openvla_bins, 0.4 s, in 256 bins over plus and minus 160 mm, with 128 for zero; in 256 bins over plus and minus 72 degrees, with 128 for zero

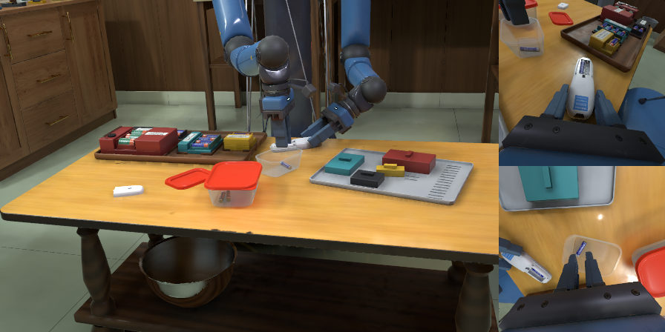R 85 -64 1348, 14 91 39, -38 41 -83, 17. L 171 -78 1524, -79 61 3, -23 -33 92, 49. Base. Camera 505, -6 -93 -36

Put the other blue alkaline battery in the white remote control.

129 131 129 135 178 151 46 128 128 128 128 128 128 107 128 128 128
